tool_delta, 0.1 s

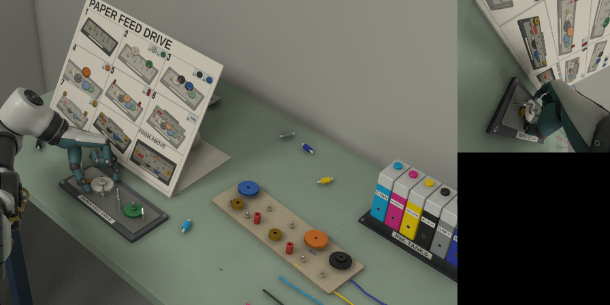R -220 1016 1140, 34 84 -43, 80 -3 60, 34, tips 12 13 124, 15 78 126, 7 45 63, -10 43 56, -22 42 51. Base. Camera 1042, 3 63 78, 100 -5 0

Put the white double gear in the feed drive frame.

R496501493500500500497t503503501i500497500m500498511r500497510l501497508 B500500500
